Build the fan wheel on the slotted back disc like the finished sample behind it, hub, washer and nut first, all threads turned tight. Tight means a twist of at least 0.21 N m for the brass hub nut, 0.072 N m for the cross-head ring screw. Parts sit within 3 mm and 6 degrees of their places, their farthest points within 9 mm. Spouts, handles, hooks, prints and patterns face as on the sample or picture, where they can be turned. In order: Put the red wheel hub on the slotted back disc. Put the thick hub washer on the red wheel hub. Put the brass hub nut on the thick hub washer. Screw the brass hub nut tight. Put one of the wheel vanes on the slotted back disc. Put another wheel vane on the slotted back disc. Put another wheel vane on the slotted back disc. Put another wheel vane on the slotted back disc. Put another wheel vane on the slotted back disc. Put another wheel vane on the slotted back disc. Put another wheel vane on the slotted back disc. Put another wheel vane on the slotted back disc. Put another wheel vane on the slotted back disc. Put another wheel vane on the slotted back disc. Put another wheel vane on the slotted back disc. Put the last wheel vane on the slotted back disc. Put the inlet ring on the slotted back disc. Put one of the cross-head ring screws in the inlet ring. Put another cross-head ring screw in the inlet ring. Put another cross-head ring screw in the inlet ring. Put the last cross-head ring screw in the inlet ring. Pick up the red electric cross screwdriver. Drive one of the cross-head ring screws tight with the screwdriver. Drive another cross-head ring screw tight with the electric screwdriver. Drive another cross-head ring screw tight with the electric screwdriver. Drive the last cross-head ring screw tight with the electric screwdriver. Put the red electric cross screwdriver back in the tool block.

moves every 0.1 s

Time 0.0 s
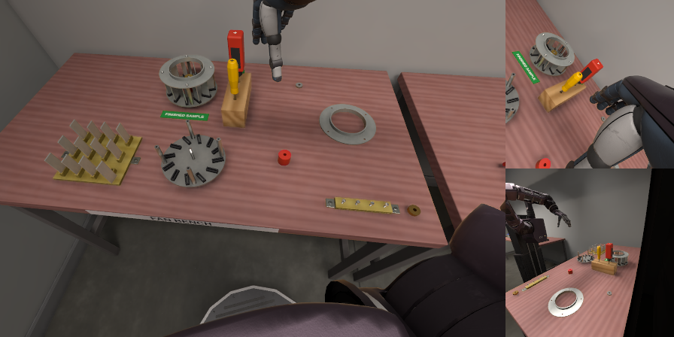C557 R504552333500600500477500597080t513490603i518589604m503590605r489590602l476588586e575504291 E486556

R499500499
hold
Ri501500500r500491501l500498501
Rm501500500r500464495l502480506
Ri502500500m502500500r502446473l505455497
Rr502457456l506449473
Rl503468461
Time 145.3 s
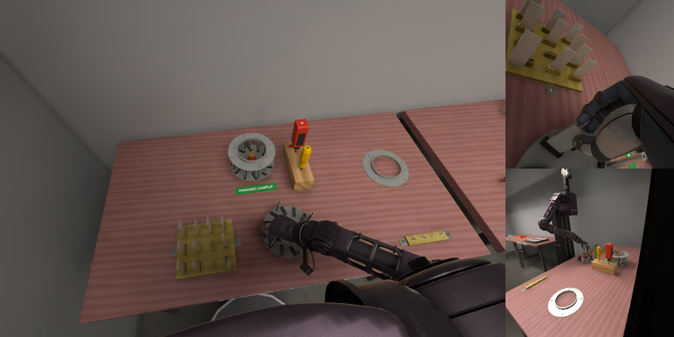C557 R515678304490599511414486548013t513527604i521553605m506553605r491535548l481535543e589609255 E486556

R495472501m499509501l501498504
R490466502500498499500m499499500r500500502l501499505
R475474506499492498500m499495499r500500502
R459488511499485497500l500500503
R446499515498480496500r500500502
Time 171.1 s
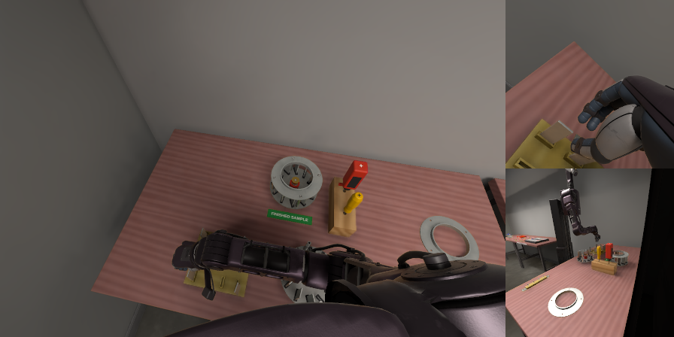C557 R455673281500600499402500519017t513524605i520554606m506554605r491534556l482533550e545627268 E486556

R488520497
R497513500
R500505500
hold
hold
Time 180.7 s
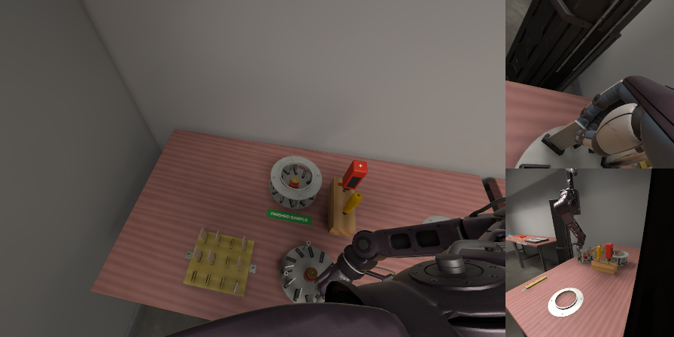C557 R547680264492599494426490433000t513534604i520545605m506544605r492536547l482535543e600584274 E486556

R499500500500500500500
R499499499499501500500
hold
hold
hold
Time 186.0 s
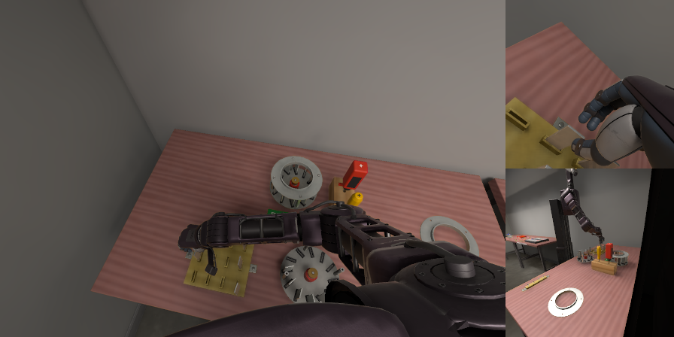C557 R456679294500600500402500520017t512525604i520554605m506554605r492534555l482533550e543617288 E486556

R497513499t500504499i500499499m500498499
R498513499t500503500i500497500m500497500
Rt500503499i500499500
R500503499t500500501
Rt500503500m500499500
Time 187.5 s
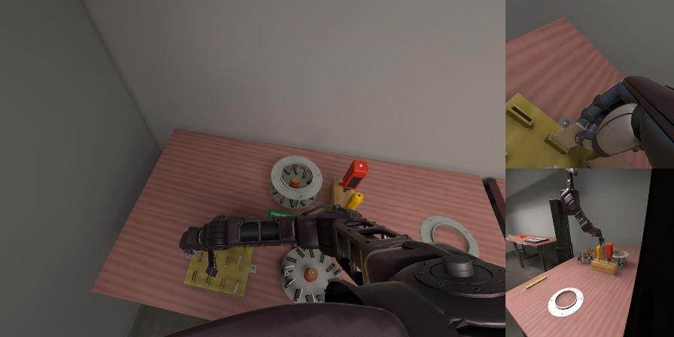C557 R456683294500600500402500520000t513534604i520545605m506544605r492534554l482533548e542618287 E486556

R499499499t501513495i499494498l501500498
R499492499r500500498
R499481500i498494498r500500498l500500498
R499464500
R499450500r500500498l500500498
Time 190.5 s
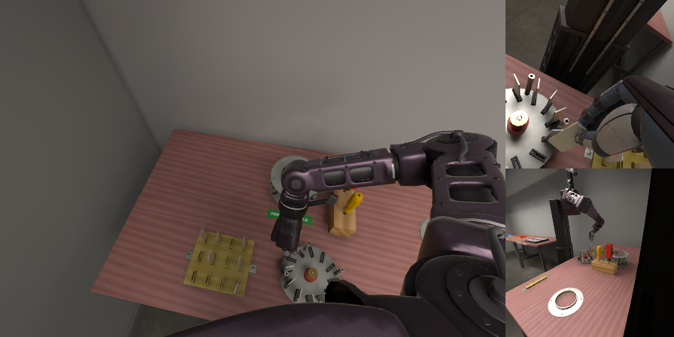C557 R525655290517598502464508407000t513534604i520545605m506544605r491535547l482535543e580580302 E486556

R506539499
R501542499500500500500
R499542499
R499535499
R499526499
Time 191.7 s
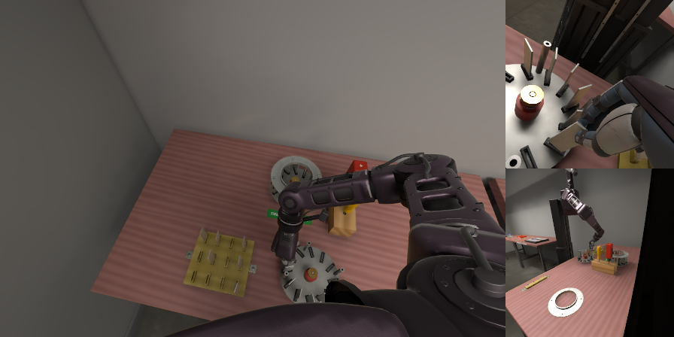C557 R526676290517598502465508407000t513534604i520545605m506544605r491535547l482535543e574592300 E486556

R496500496501493498500
R496501496501494498500
R498502498
R499503499
R500503499
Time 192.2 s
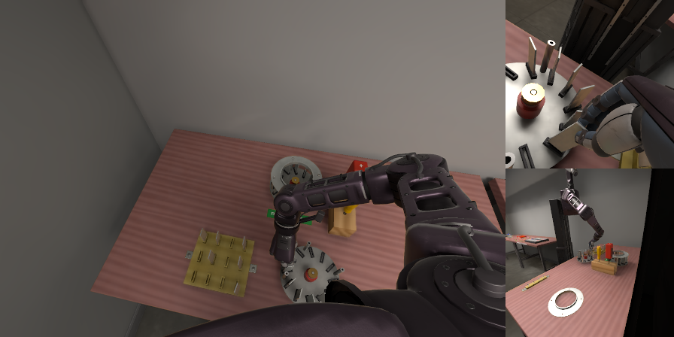C557 R525677289519598504471509405000t513534604i520545605m506544605r491535547l482535543e572593301 E486556

R499502499
R498501499
R497501499499500500500
R498501500498500501500
R501501502497500504500
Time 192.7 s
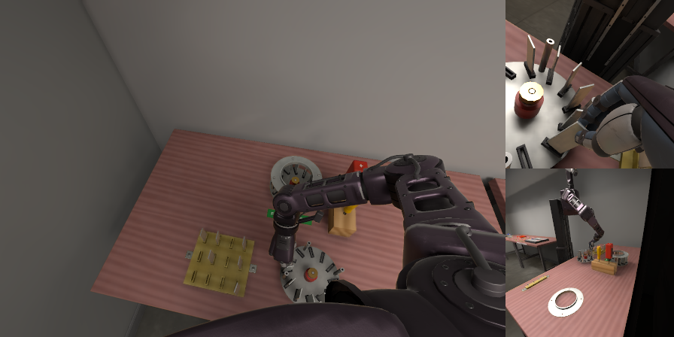C557 R525678289518598502471507405000t513534604i520545605m506544605r491535547l482535543e571594301 E486556

R504501503497501507500
R506501503497501509500
R506502502497500509500
R506502502497498509500
R506502502497497509500
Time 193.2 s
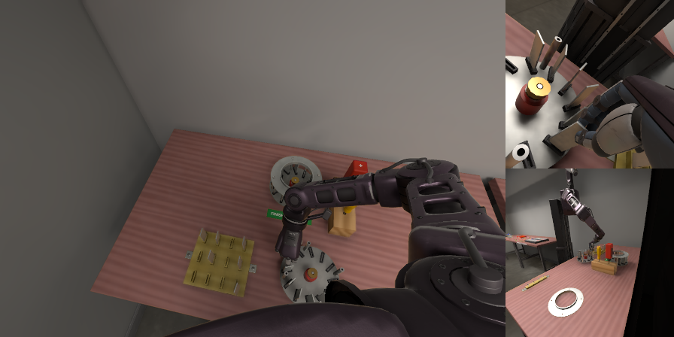C557 R527679290504600497471498404000t513534604i520545605m506544605r491535547l482535543e575593298 E486556

R505502502498497507500
R503503500499496503500
R500502499499496501500e496499503
R499501499
R499500500500499500500
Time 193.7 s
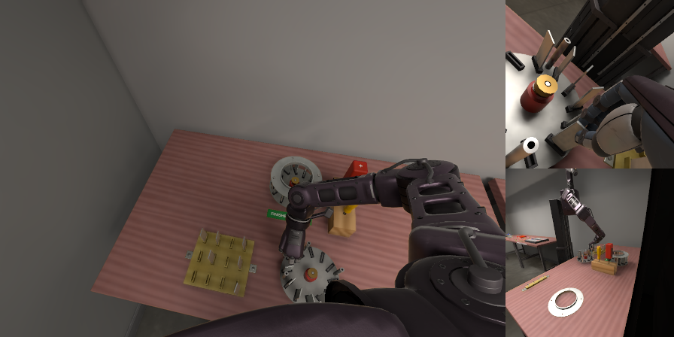C557 R528680290499600495476495403000t513534604i520545605m506544605r491535547l482535543e576594298 E486556

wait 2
Rt502511496i499496498m499495498r500501500
R500500500t501507498i500497499m499497499
Rt500502499i500499499m500499499r500500499
Rt500499500i500501500m500501500r500499500
R499500500t500497500i500503500m501503500
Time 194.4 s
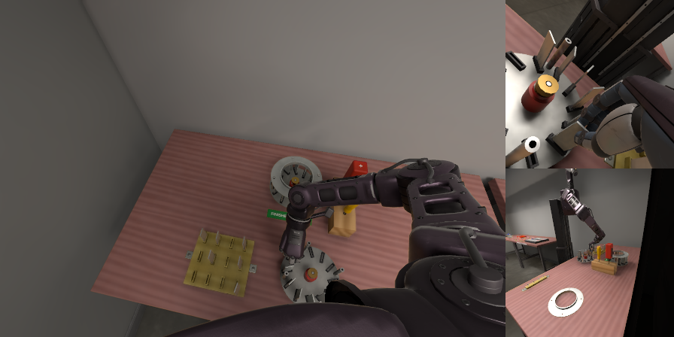C557 R528680291499600495476495403001t513532604i520546605m506545605r492536547l482535543e576593298 E486556

hold
Ri500502500
R499499500t500495500i500505500m500507500r500500501l500499502
R499492499t500495500i500505500m499507500r500499505l500498504
R499482499l500499503
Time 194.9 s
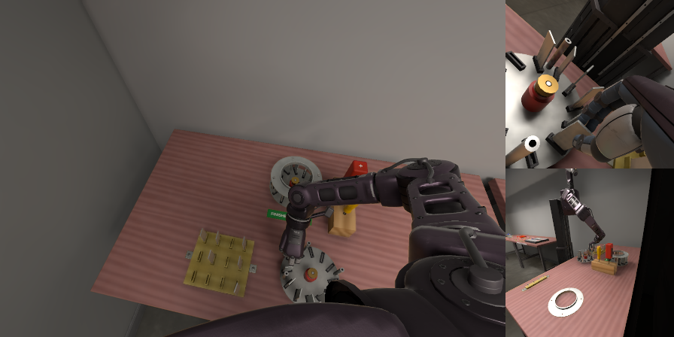C557 R528679291499600495476495403012t513527604i520552605m506552605r492535549l482534545e576593298 E486556

R496469500t499497500i500502500
R492463501500502500500r500500502l500500501
R483471504500508499500r500500502l500500501
R475485506500515499500l500500501
R469496507500520499500r500500502l501500501
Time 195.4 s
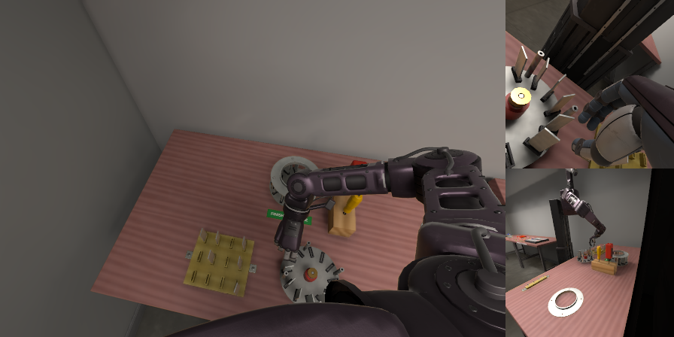C557 R523667292499600496467496406016t512525604i520554605m506554605r492534554l481533547e579588299 E486556

R467500507500522500500r500500502l501500501
R467501508501522500500l500500501
R467501508501522500500l500500501e490505504
R467501508501521499500l500500501
R466501508500521499500l500500501
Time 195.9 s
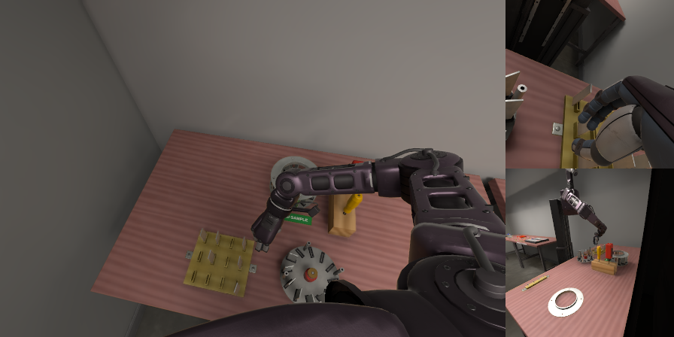C557 R507667296499600496436497423017t512525604i520554605m506554605r492534555l482533549e574590301 E486556

R466501508501521500500
R467502507501522500500
R467502507501521500500
R467501507501521500500
R467501508501521500500
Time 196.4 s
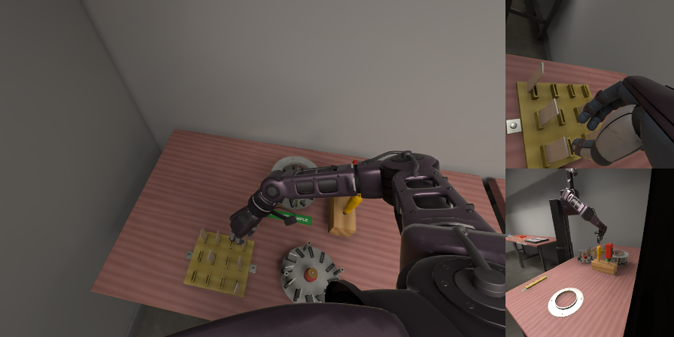C557 R492668301499600498413498450017t512525604i520554605m506554605r492534555l482533549e568594302 E486556

R467501508501522499500
R467501508501522499500
R466501507501522500500
R467502507501522500500
R467502507500522500500
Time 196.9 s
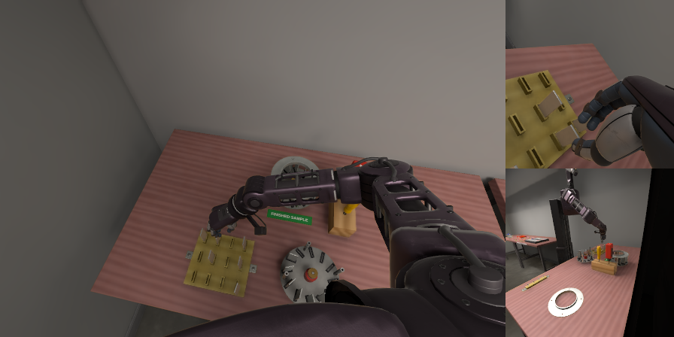C557 R476669305499600499401499484017t512525604i520554605m506554605r492534555l482533549e559600302 E486556

R467501508500522499500
R467503508501521499500
R469509507501519499500
R473516506501516500500
R482521503501510500500
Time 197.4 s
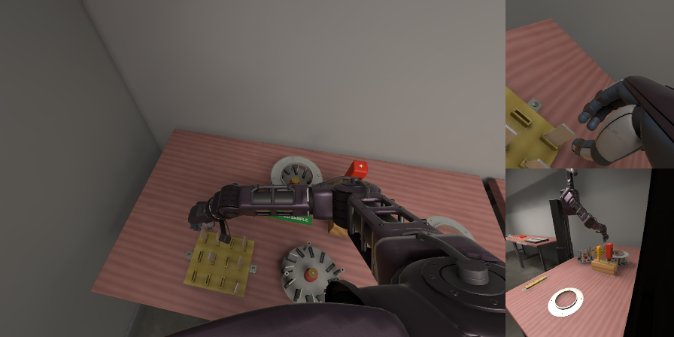C557 R462672309500600499401500517017t512525604i520554605m506554605r492534555l482533549e548610296 E486556

R491521501
R497514500
R499506500
hold
hold
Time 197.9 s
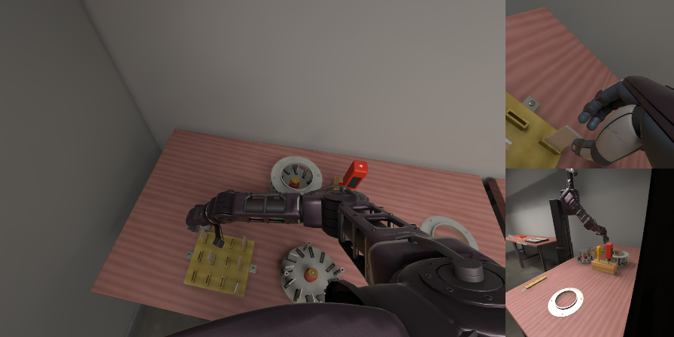C557 R459678309500600500402500520017t512525604i520554605m506554605r492534555l482533549e544612294 E486556

hold
R498504499
R497509499t500503500i500497500m500497500
R497513499i500498500m499498500
R499512500i500497500m500497500
R500508499t501504499
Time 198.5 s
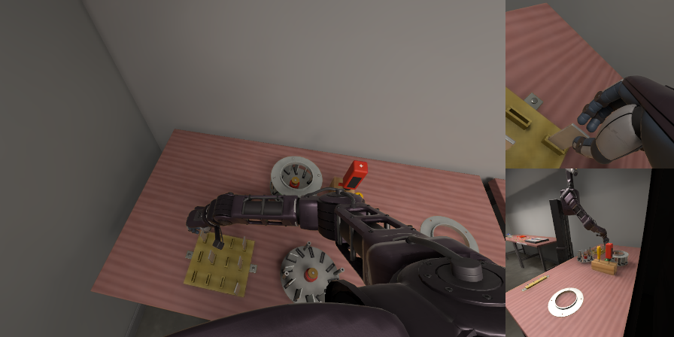C557 R459682309500600500402500520012t512527604i520552605m505552605r492534555l482533549e542613293 E486556

Rt500499500i500501500m500501500
R499501499t501504499i500498499m500498499r500500499
Rt500502501i500496500m500496500r500499500
Rr500500501
Rt500502501i500497501m500496501r500500501
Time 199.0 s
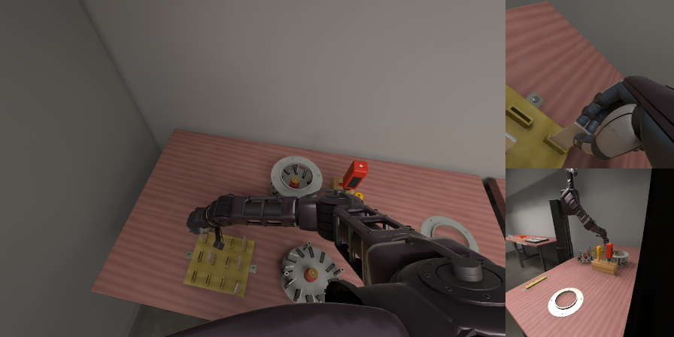C557 R459683309500600500402500520005t513530604i520548605m506548605r492533555l482533549e542614293 E486556

Rt500504500i500495500m500496500
Rt500505500i500495500m500495500
Ri500495500
Rt500506498i499498499m499498499r500500499
Rt501512495i498496497m499496497r500500497l501500498
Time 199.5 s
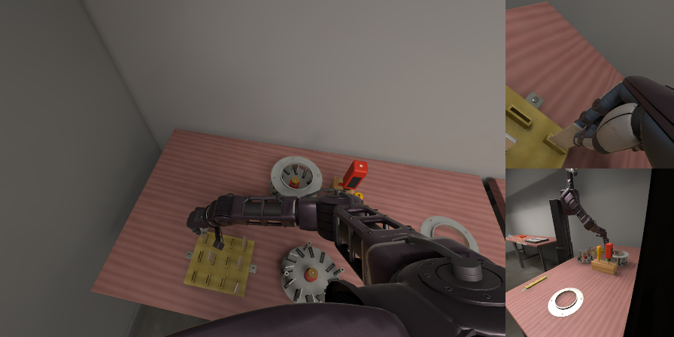C557 R459683309500600500402500520000t513532605i521544606m506544606r492534556l482533549e542614293 E486556

R500499499t502516493i498494497m499494496
R499492499t502515494
R499481499t502515495i498492497m500492497r500500498l500500498e506493507
R499464500r500500498
R499451500r500500498l500500498
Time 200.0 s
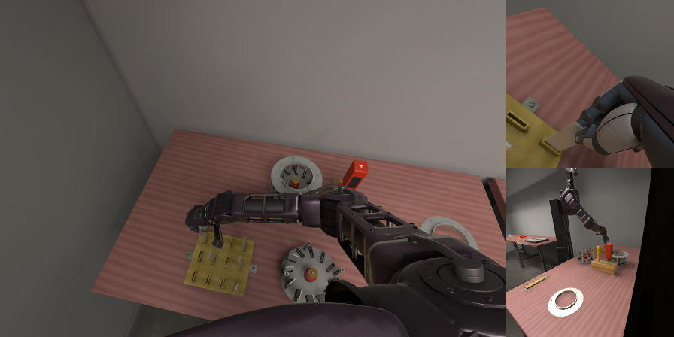C557 R459676309500600500402500520000t513534605i520544606m506544606r492534552l482533546e544612295 E486556

R499441500
R501438499t501515494m498493496r500500498l500501498
R509442497499498499500
R519447496499496499500
R535464494498489498500r500501498l500501498
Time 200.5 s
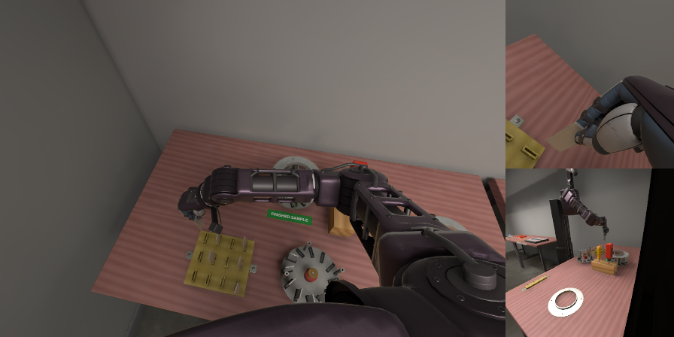C557 R462649309500600500402500518000t513534605i520545606m505544605r492533550l482534544e552603302 E486556

R548480492497483498500
R556494490496479497500
R558499489496479497500
R558501489496479497500r499501499
R557500490496479497500
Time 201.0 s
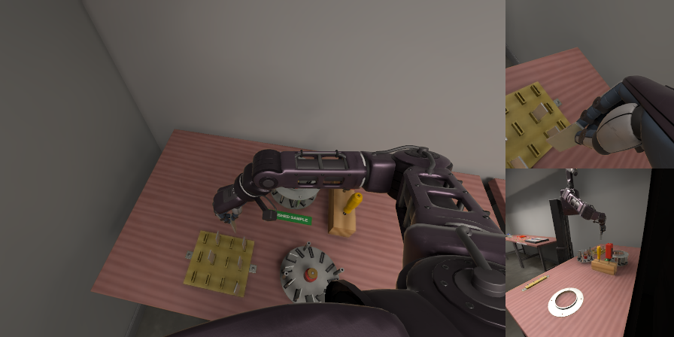C557 R487644304505600496401504487000t513534605i520545606m505544605r492535548l482535543e572590302 E486556

R558501490496478497500
R558501490496478497500
R558501490496478497500
R558501490496479497500
R556505490496479497500
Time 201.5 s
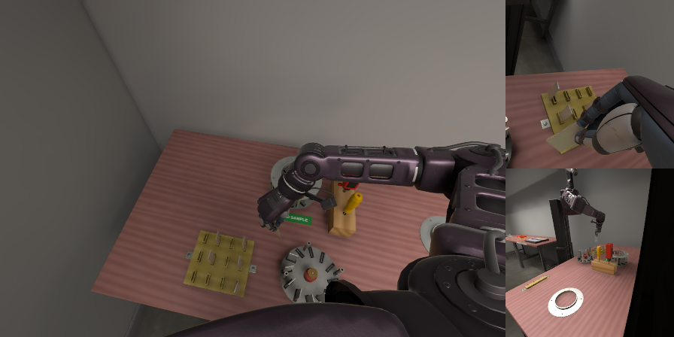C557 R515644299511599493412507453000t513534605i520545606m505544605r491535547l482535543e589580295 E486556

R552512491497480497500
R538523493498487497500e510495491
R525533496499494498500
R511540498
R503543499
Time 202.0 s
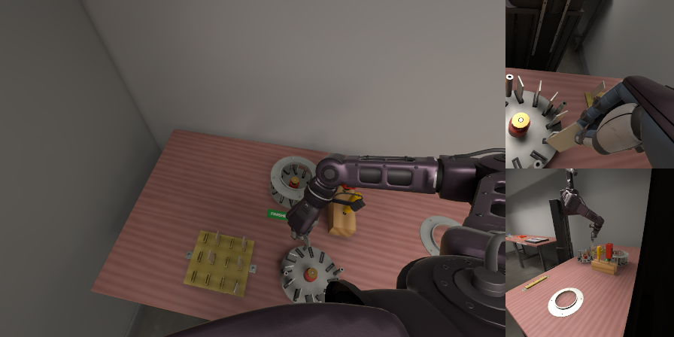C557 R532655297516599493422508437000t513534605i520545606m505544605r491535547l482535542e593579290 E486556

R500544499
R499542499
R499535500
R499526500
R499514500
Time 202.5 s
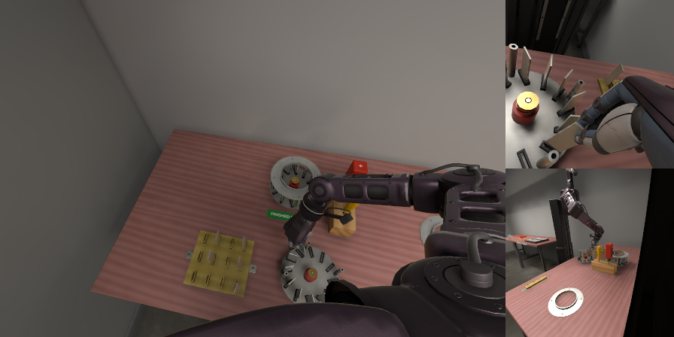C557 R533673296516598492422508437000t513534605i520545606m505544605r491535547l482535542e587589291 E486556

hold
hold
hold
R499500499500499500500
R498503498500497500500
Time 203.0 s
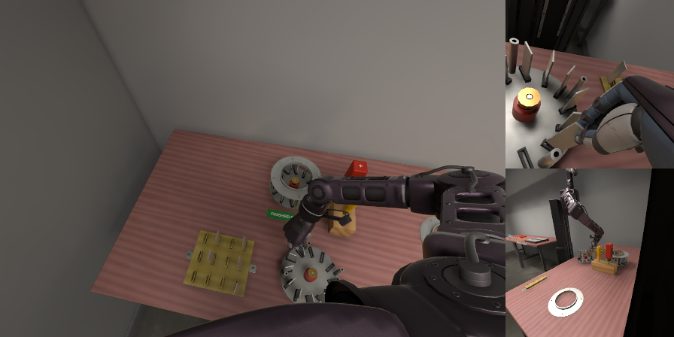C557 R533675296516598493423508437000t513534605i520545606m505544605r491535547l482535542e587590291 E486556

R497505498500495500500
R497505498501495500500
R498504499
R499503499
R499503499
